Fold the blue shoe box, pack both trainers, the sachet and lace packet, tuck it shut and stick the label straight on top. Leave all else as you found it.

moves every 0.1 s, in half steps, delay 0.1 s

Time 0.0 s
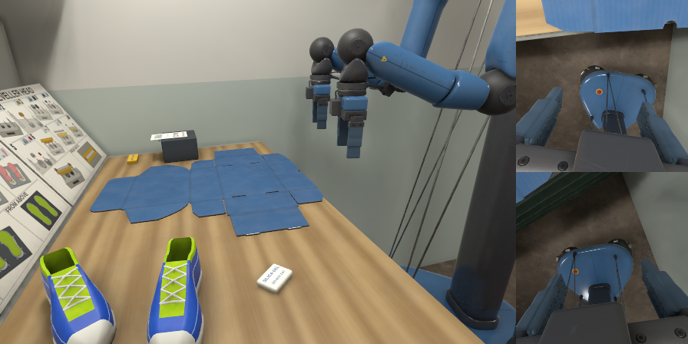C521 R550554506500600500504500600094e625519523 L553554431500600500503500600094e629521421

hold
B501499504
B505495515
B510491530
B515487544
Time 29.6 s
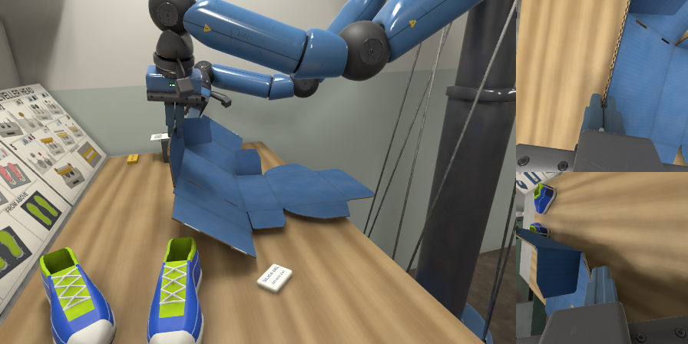C521 R455542461489562423452565559000e540521506 L457534407481593531597512523006e545498396

R559468417
R544488403
R532508401
R517510436
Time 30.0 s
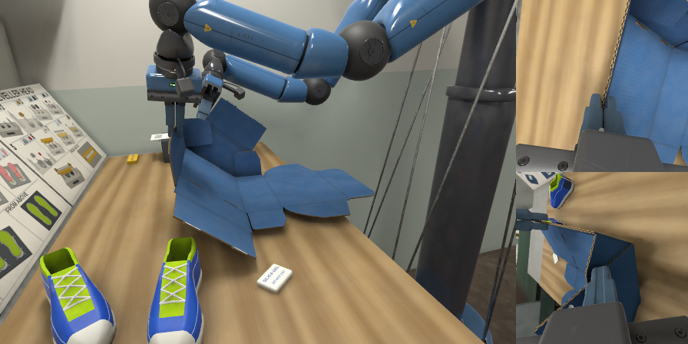C521 R464538442489562422452565559000e546524499 L457534407481593531596512524006e545498396

hold
R506502495
hold
hold
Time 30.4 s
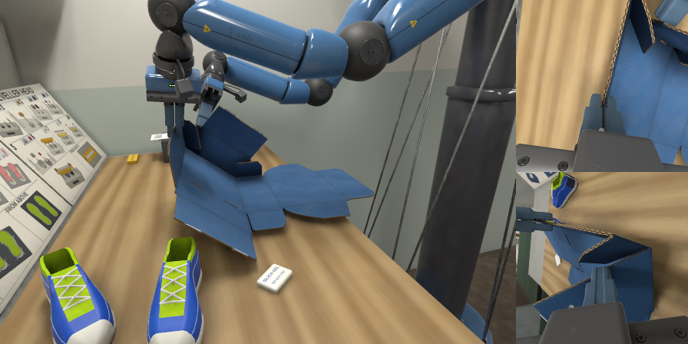C521 R464539439489562422452565559000e546524498 L456534407481593531596512524006e545498396

R498496538502500499540
R488492580502500499540
R470492592499500498540
R454492582500498500540
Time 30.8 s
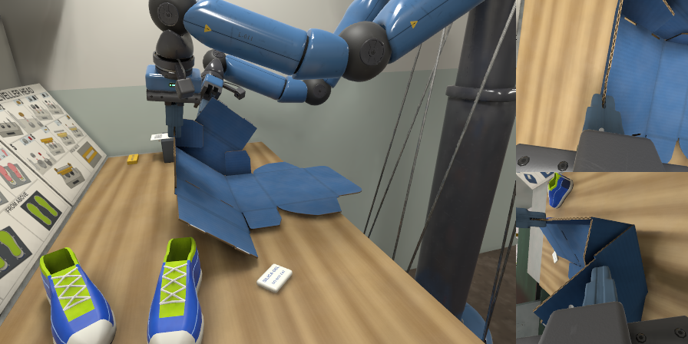C521 R461538453489562422452565559000e544523503 L456534407480593531596512525003e545498396

R440472553501498502540
R432450518504494505540
R449442483515476521500
R476446455527460535500
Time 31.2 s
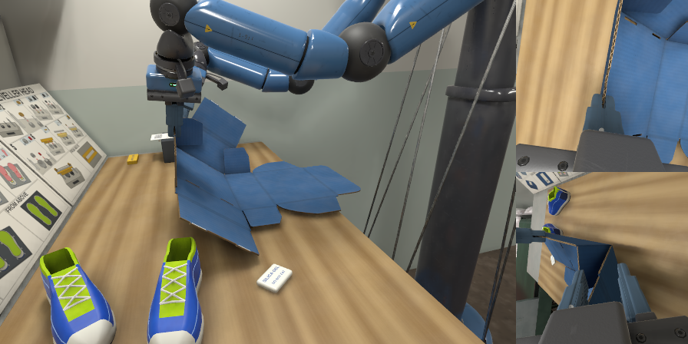C521 R448529458492565424442559557050e530512505 L456534408480593531596513526003e546498396

R496454439533448546500
R505460434535442549500 L502498499498500501500
R510476431534438544500
R515492430532436541500
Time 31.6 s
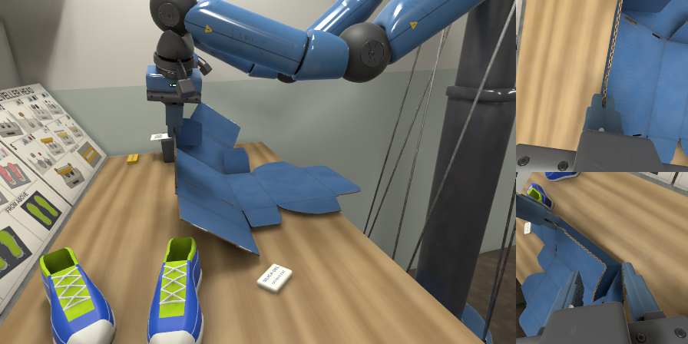C521 R448521444496580441408520533050e523504493 L456534407479593531596513526003e546498396

R516506435529438535500
R517514439527442529500
R517518442526444528500
R516516448523448525500
